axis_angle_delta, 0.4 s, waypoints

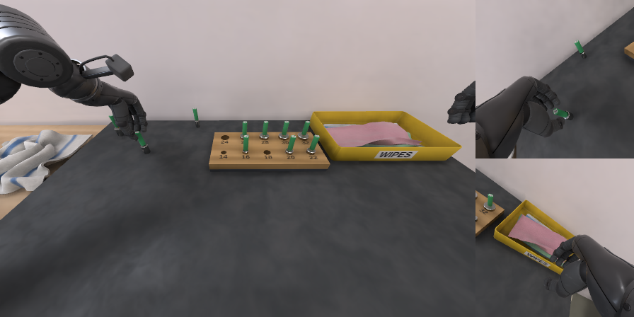R 521 -418 159, 0 0 -100, 100 -5 0, 31, tips 15 24 124, 21 70 125, 4 70 125, -13 71 122, -28 72 109. L 625 263 73, 0 0 -100, -100 -1 0, 24, tips 14 -27 124, 21 -66 125, 3 -67 125, -13 -67 121, -28 -68 109. Base. Head 0 22. Camera 273 -1 305, 73 0 -68, 0 -100 0

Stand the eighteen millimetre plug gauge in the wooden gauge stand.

right position: 0.0 0.0 0.0; gripper: 3.1; thumb: 0.0 0.0 0.0; index: 0.0 0.0 0.0; middle: 0.0 -0.1 0.0; ring: 0.0 0.0 0.0; little: 0.0 0.0 0.0
left position: 0.0 0.0 -1.0; gripper: 2.4; thumb: 0.0 -0.1 0.0; index: 0.0 0.0 0.0; middle: 0.0 0.0 0.0; ring: 0.0 0.0 0.0; little: 0.0 0.0 0.0
base: 0.0 0.0 0.0
head: 0.0 0.1
